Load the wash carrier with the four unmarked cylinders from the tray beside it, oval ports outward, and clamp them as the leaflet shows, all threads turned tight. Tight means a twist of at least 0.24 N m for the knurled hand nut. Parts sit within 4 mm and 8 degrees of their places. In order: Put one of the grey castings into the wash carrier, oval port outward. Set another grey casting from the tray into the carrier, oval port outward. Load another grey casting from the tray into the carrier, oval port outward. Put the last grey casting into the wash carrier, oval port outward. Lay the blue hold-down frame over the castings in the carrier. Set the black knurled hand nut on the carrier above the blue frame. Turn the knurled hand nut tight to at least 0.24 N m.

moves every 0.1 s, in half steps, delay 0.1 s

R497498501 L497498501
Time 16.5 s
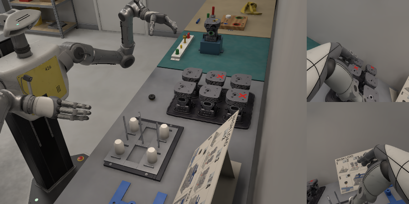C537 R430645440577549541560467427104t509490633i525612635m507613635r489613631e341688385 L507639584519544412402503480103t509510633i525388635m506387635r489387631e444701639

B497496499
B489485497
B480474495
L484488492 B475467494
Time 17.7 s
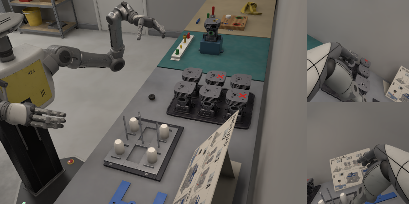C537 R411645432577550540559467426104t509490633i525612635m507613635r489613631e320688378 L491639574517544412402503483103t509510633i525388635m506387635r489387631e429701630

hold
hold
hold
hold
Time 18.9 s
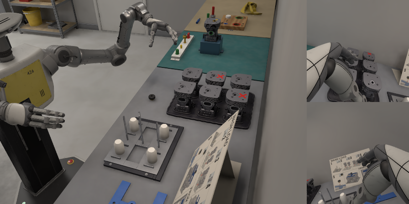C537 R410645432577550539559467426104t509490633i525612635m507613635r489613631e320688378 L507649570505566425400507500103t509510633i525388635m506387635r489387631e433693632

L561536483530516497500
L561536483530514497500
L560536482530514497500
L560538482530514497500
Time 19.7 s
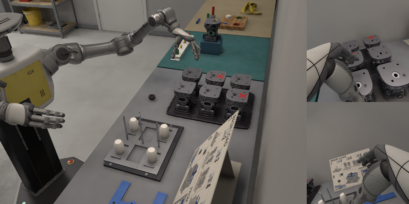C537 R410645432577550539559467426104t509490633i525612635m507613635r489613631e320688378 L534668564491592462404503528103t509510633i525388635m506387635r489387631e447674624

L536538487524512496500
L521532492518508497500
L508518498
hold
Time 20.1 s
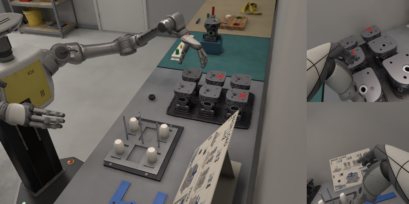C537 R410645432577550540559467426104t509490633i525612635m507613635r489613631e320688378 L541677563490597477407499536103t509510633i525388635m506387635r489387631e452671617

L496496500501500498500
L497496498
hold
hold
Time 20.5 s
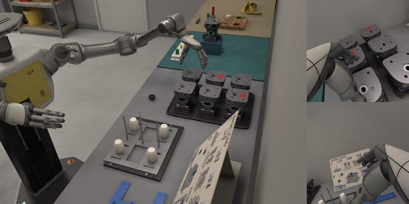C537 R410645432577550540559467426104t509490633i525612635m507613635r489613631e320688378 L541677563490597478407499536103t509510633i525388635m506387635r489387631e453671617

hold
L496496500
L493494500
hold
hold
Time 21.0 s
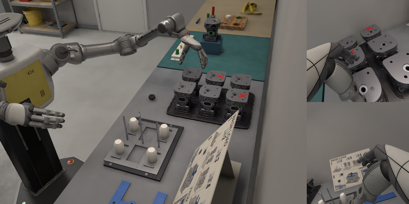C537 R410645432577550540559467426104t509490633i525612635m507613635r489613631e320688378 L541677563491597478407499536103t509510633i525388635m506387635r489387631e453671617

hold
L500516500
L500534500
L500544500
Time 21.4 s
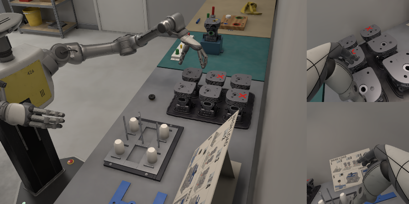C537 R410645432577550540559467426104t509490633i525612635m507613635r489613631e320688378 L541678563491597478407499536103t509510633i525388635m506387635r489387631e452672617

L498542499
L498540499
L501530498t500498500i500502500m500502500r500502500
L500518500t501495501i500505501m500505500r500505500
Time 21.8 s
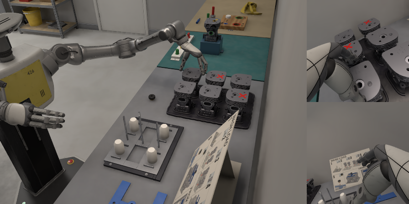C537 R410645432577550540559467426104t509490633i525612635m507613635r489613631e320688378 L541687563490597478407499536103t509510633i525388635m506387635r489387631e451677618

Lt501492500i500508500m500508500r500508500
L497500498t500499501i500509500m500510500r500510500
Li500510500m500511500r500511500
Lt501490502i500501501m500501500r500504500
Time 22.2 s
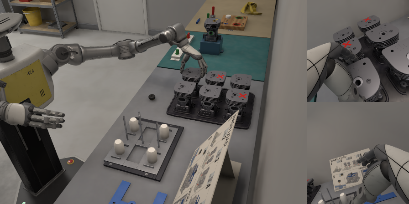C537 R410645432577550540559467426104t509490633i525612635m507613635r489613631e320688378 L541690563491597478407499536095t509507633i525396635m506395635r489395631e450678618

Lt502471502i500506501m500501500r500502500
Lt503457500i499513501m500504500r500504500
Lt502458499i499519501m500510500r500506501
Lt502461499i499523502m500513500r500509501
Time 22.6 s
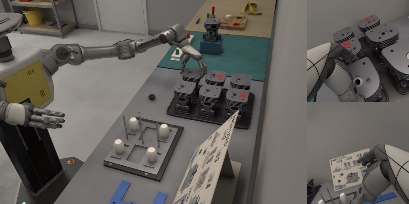C537 R410645432577550540559467426104t509490633i525612635m507613635r489613631e320688378 L541691563490597478407499536092t510503634i525395635m506395635r489395631e450678618

Lt501462499
L497494501t501462499r500508501
L497490501t501461499i499522501
L497482501t501461499
L496472500t501461499
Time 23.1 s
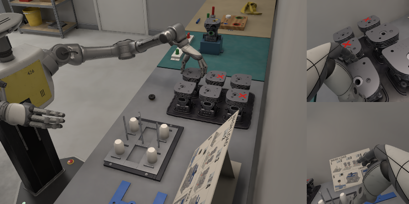C537 R410645432577550540559467426104t509490633i525612635m507613635r489613631e320688378 L542690563490597478407499536091t510503634i525396636m507395635r489396631e450678618

L496466500t501461499
L496464500t501461499
L497476501t501461499
Lt501461499
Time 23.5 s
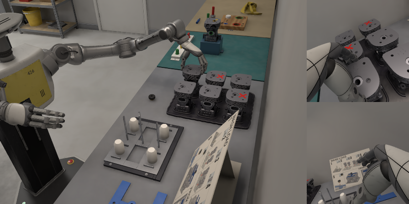C537 R410645432577550540559467426104t509490633i525612635m507613635r489613631e320688378 L542685563491597478407499536091t510503634i525396636m507396635r489396631e451675617

Lt501461499
L496492500t501461499
Lt501461499
Lt501461499
Lt501461499
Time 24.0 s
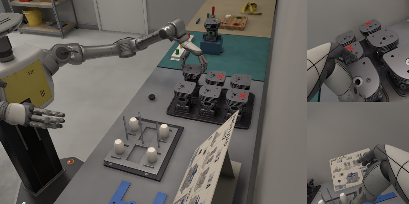C537 R410645432577550540559467426104t509490633i525612635m507613635r489613631e320688378 L542685563490597478407499536091t510503634i525396636m507396635r489396631e451675617

L495492497t501461499
Lt501461499
Lt501461499
Lt500461499
Lt500461499
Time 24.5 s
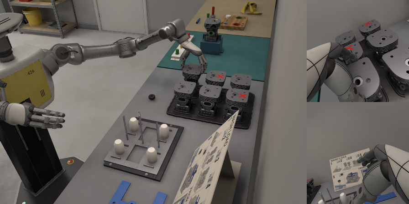C537 R410645432577550540559467426104t509490633i525612635m507613635r489613631e320688378 L541685562490597478407499536091t510503634i525396636m507396635r489396631e451675617

L497480501t500461499
L497454501t500461499r501508501
L494424499t500461499
L493400496t500461499
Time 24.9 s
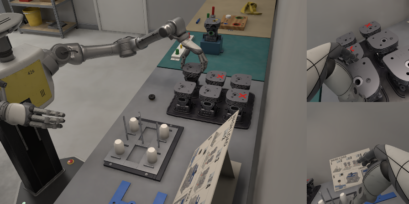C537 R410645432577550540559467426104t509490633i525612635m507613635r489613631e320688378 L542682562490597478407499536091t510503634i525396636m507396635r489396631e452673617

L490388485499494497500t500461499r500507501
L483390466499488497500t500461499
L475406445500480500500t500462499
L468424425500474500500t500462499
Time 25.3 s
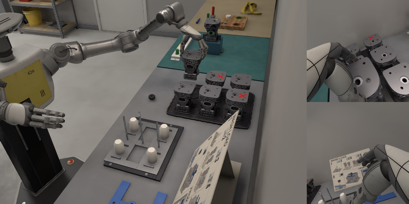C537 R410645432577550539559467426104t509490633i525612635m507613635r489613631e320688378 L540660559492597477405500532091t510503634i525396636m507396635r489396631e456662612

L464448408501468498500t500462499
L460468399501464498500t500461499
L458480395500464500500t500461499
L458486395500464500500t500461499e523478439
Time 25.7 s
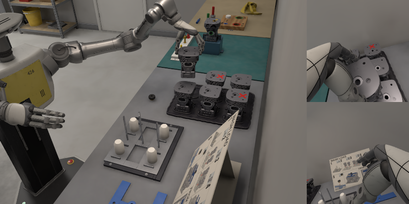C537 R410645432577550539559467426104t509490633i525612635m507613635r489613631e320688378 L535649543497597476401500512091t510503634i525396636m507396635r489396632e462658602

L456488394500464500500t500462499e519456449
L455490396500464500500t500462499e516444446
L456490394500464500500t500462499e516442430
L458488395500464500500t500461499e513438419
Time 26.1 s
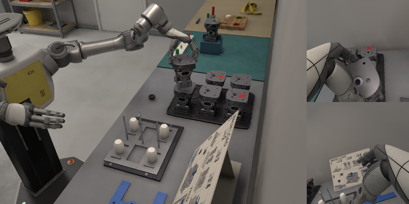C537 R410645432577550539559467426104t509490633i525612635m507613635r489613631e320688378 L525648518505597477402500481091t510503634i525396636m507396635r489396632e466650590

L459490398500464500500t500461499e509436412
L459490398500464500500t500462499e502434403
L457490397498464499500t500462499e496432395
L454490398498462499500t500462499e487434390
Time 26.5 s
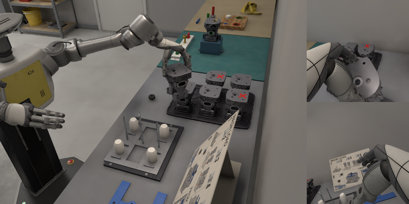C537 R410645432577550539559467426104t509490633i525612635m507613635r489613631e320688378 L518647498510597479409501458091t510503634i525396636m507396635r489396632e468637572

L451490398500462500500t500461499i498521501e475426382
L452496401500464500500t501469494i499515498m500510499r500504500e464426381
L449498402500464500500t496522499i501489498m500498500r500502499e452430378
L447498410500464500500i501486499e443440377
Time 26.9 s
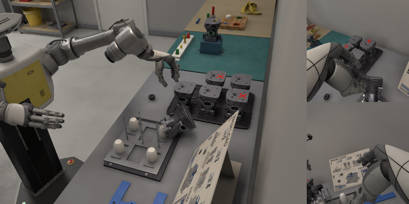C537 R410645432577549539559467426104t509490633i525612635m507613635r489613631e320688378 L508646473517597483427501431036t516466633i524418636m506408635r489402632e463621548

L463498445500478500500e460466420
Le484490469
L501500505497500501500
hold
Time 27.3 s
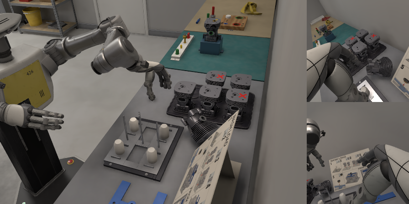C537 R410645431577549540559467426104t509490633i525612635m507613635r489613631e320688378 L500646460519597487440501420071t512492634i525405635m507405635r489404631e454612532

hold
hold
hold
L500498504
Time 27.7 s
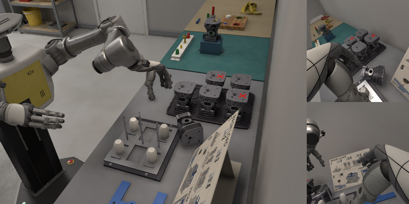C537 R410645432577549540559467426104t509490633i525612635m507613635r489613631e320688378 L501646460519597486440500420072t511493633i525404635m507405635r489404631e454612532

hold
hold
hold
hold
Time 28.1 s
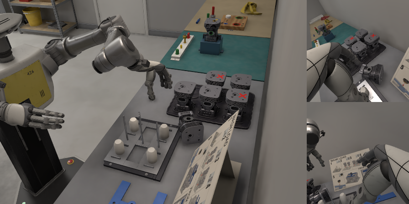C537 R410645432577549540559467426104t509490633i525612635m507613635r489613631e320688378 L501646460519597486440500420072t511493633i525404635m507405635r489404631e455612532

hold
L510514506505508503500t500501500m500499500e499500495
L524532507512516507500t499504500i500496500m500496500r500496500e497498493
L534544509514520511500t499507500i500493500m500492500r500493500e495496490
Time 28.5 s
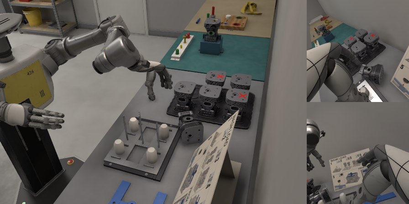C537 R410645432577549540559467426104t509490633i525612635m507613635r489613631e320688378 L502647460518597487438501421073t511493633i525404635m507405635r489404631e454612532

L539550509516524512500t498510500i500490500m500490500r500490500e493496489
L539552512518526513500t498511500i500489500m500489500r500490500e497506486
L539552512519528511500t498510499i500491499m500490500r500491500e503522483
L540554510517528510500i500495499r500493500e509534482
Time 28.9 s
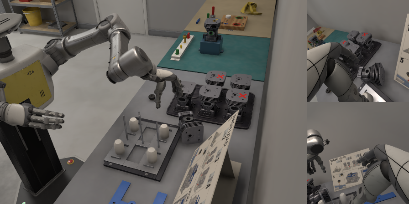C537 R410645432577549540559467426104t509490633i525612635m507613635r489613631e320688378 L510658462507600498426504433094t510504634i525393636m507394635r489393631e453611531

L540556510516526512500
L540556510518526513500t500501500
L539556509519526511500
L537556508517526510500
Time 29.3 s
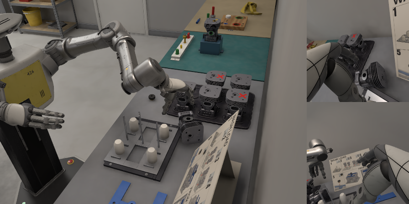C537 R410645432577549540559467426104t509490633i525612635m507613635r489613631e320688378 L518670464498599511413504450103t509510633i525388635m507387635r489387631e455619527

L539556509517526510500
L539556509517528510500
L536552510517526510500
L530544509514520508500
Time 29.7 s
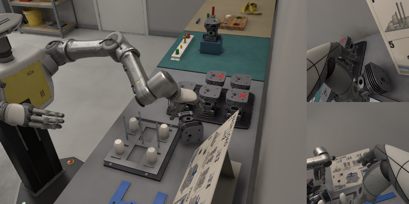C537 R410645432577549540559467426104t509490633i525612635m507613635r489613631e320688378 L527682466493597525405501469103t509510633i525388635m507387635r489387631e456629522

L521534508510516506500
L510518506505510503500
hold
hold
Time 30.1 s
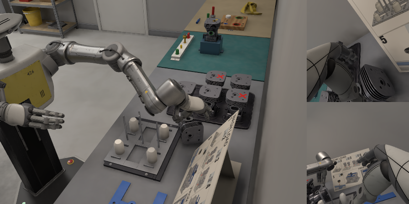C537 R410645432577549540559467426104t509490633i525612635m507613635r489613631e320687378 L532689467491594534402498480103t509510633i525388635m507387635r489387631e455636517

hold
hold
hold
L499500506
L499502509
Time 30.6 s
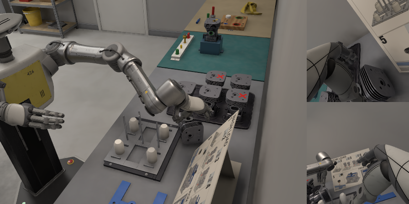C537 R410645432577549540559467426104t509490633i525612635m507613635r489613631e320688378 L532689467491594534402498480103t509510633i525388635m507387635r489387631e455636517

hold
hold
hold
L495516504501500498500
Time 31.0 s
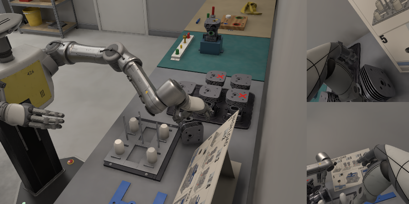C537 R410645432577549540559467426104t509490633i525612635m507613635r489613631e320688378 L532690468491594534402498480103t509510633i525388635m507387635r489387631e455637517

L495536504502500497500
L494546506
L496546507
L497544505
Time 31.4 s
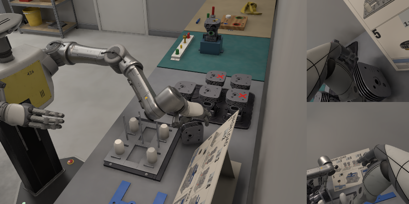C537 R410645432577549540559467426104t509490633i525612635m507613635r489613631e320688378 L532697468493593535402500480103t509510633i525388635m507387635r489387631e456640518

L497544505
L498538508
L498532508t501496501i500504501m500502500r500502500
L499518506t501492501i500508501m500505500r500505500
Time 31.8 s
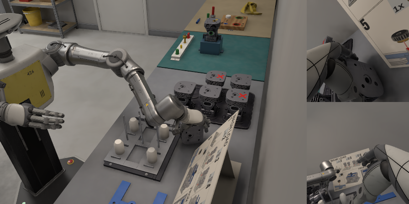C537 R410645432577549540559467426104t509490633i525612635m507613635r489613631e320688378 L532706469493593535402500480103t509510633i525388635m507387635r489387631e457645519

L498506503t501492501i500511501m500509500r500509500
L498502503t500499500m500510500r500510500
Li500497500m500511500r500511500
Lt500491502i500503501m500500501r500505500
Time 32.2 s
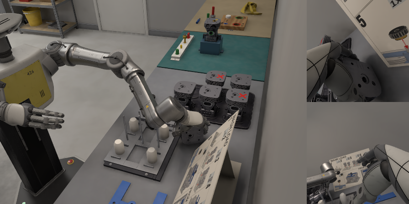C537 R410645432577549540559467426104t509490633i525612635m507613635r489613631e320688378 L532708469493594535402500480095t509507633i525396635m507396635r489397631e457646519

Lt501474502i500512501m500502500r500502500
Lt502459501i499521501m500507500r500504500
Lt502458500i499521501m500511500
Lt502460499r500507501
Lt502461499
Lt501461499
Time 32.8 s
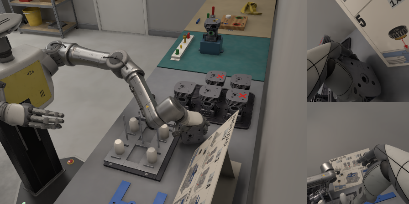C537 R410645432577549540559467426104t509490633i525612635m507613635r489613631e320688378 L532708469492594535402499480091t510503634i525396636m507396635r489397631e457646519

Lt501461499i498522501
L500498504499500497500t501461499r500506500
L501488505489498496500t501461499
R500498504 L503478507478496494500t501461499e519472539
L503466507471496494500t501461499r500507501
L502460508466496494500t501461499
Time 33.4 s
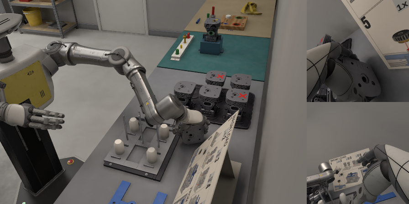C537 R410645431577549540559467426104t509490633i525612635m507613635r489613631e320688378 L532708469494595530402500479091t510503634i525396636m507396636r489397631e460643524

L502460508465494493500t501461499
L502462508465494493500t501461499
L502466508465494493500t501461499r501506500
L503468511466494491500t501461499
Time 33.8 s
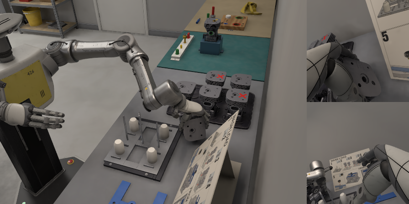C537 R410645432577549540559467426104t509490633i525612635m507613635r489613631e320688378 L533701469498600506403500476091t510503634i525396636m507396636r489397631e464636540

L502470513466496491500t501461499i499522501
L502474513467496492500t500461499r500507501e507494558
L500476512467496492500t500461499
L498476511466494491500t500461499
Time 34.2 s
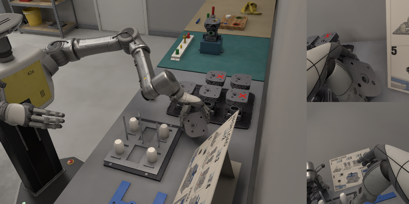C537 R410645432577549540559467426104t509490633i525612635m507613635r489613631e320688378 L535695470505598479404499472091t510503634i525396636m507396636r489397631e467634554

L499478513466494491500t500462499r500506500
L498482515468496490500t500462499
L498484515468496490500t500462499r501506500
L498488515468496490500t500462499
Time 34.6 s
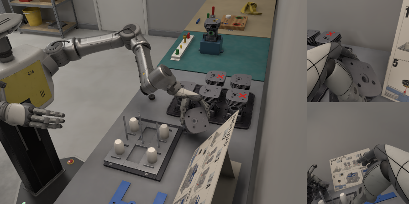C537 R410645432577549540559467426104t509490633i525612635m507613635r489613631e320688378 L535691471513589456405499468091t510503634i525396635m507395636r489397631e468636568

L498488515467496489500t500462499
L496492514467496489500t500462499
L496496514467494489500t500462499e498534538
L496500511468494488500t500462499
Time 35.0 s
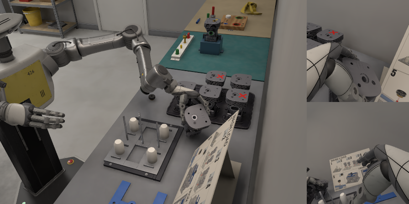C537 R410645432577549540559467426104t509490633i525612635m507613635r489613631e320688378 L536689473522574436406498466091t510503634i525396636m507395636r489397631e467642579

L496502511469496489500t500462499e498560531
Re501504503 L495504513469496489500t500462499e495578532
L496506514468496488500t500462499e492588528
L495508513468496488500t500462499m500511499e490590520
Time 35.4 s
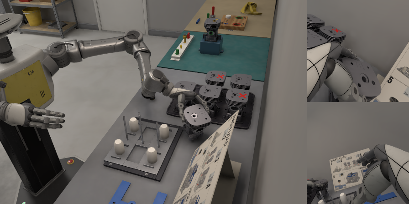C537 R410645432577550540559467426104t509490633i525612635m507613635r489613631e320688378 L535689475530556422407497462091t510503634i525396636m507395636r489397631e467654587

L494510510472496488500t500462499e487590513
L495506509478498489500t500462499r501507501e488578504
L497502505487498495500t500462499
Lt500462499
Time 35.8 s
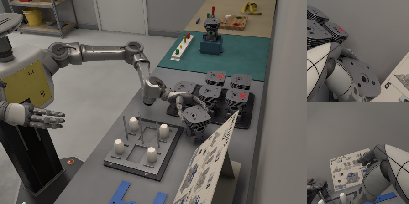C537 R410645432577550540559467426104t509490633i525612635m507613635r489613631e320688378 L535691477536537414408497460091t510503634i525396636m507396635r489397631e464671592

Lt499462499r501506500
Lt499462499
Lt499462499
Lt499462499r501507501
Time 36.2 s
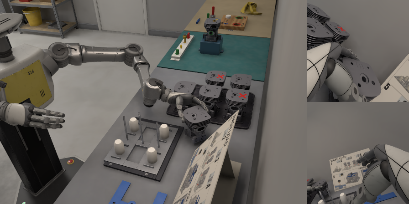C537 R410645432577550540559467426104t509490633i525612635m507613635r489613631e320688378 L535691477537535414408497460091t510503634i525396636m507396635r489397631e463673592

L497492501t499462499
L497492498t499462499
L497492498t499462499r501506500
Lt499462499
Lt499462499
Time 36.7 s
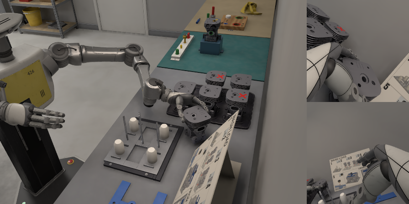C537 R410645432577550540559467426104t509490633i525612635m507613635r489613631e320688378 L535690476537535414408497460091t510503634i525396636m507396635r489397631e464673591

Lt499462499r501507501
L496500502t499462499
L495510501499500497500t499462499
L495516501t499462499e495534492
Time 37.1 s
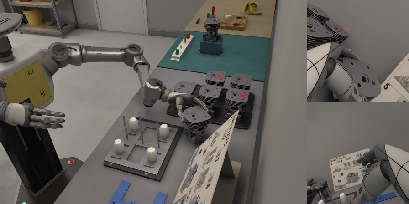C537 R410645432577550540559467426104t509490633i525612635m507613635r489613631e320688378 L535691476537534414408497460091t510503634i525396636m507396635r489397631e464673591

L497516501t499462499r501506500e493538491
L497514501t499477501i499513501m500506500r500504500e494528494
Lt500496500i500502500m500501500r500501500e497518493
L496498502t500501500i500499500m500499500r500499500e497520493
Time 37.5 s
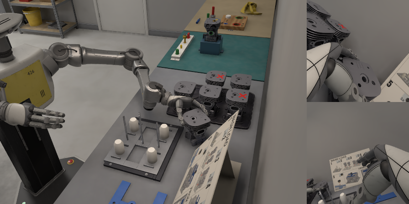C537 R410645432577550540559467426104t509490633i525612635m507613635r489613631e320688378 L535695476537534413408498460091t510504634i525396635m507395635r489397631e462679591

L497496501e496518495
Li500499500m500499500r500499500e496516495
L497496501t500500501i500499500m500499500r500499500e496516495
L497494501t500502500i500496500m500496500r500496500e497516493
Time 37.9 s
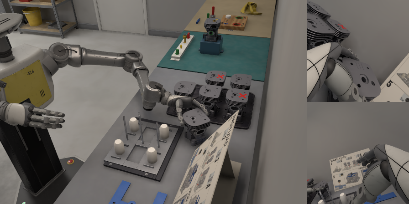C537 R410645432577550540559467426104t509490633i525612635m507613635r489613631e320688378 L535694476537534413408498460096t509506633i525394635m507394635r489395631e461682591

Lt499504499i500494500m500493500r500493500e496520491
L498494499503500502500t500503499r500493500
L499490497513500505500m500497500r500495500e505498484
L499482497521500508500e511480481
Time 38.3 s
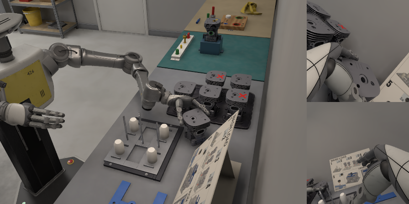C537 R410645432577550540559467426104t509490633i525612635m507613635r489613631e320688378 L535694476537535414408498460103t509510633i525388635m507388635r489389631e461684590

L500482496528500512500e518456478
L500480496532500512500t500499501
L499478495534500513500
L500480496536500514500
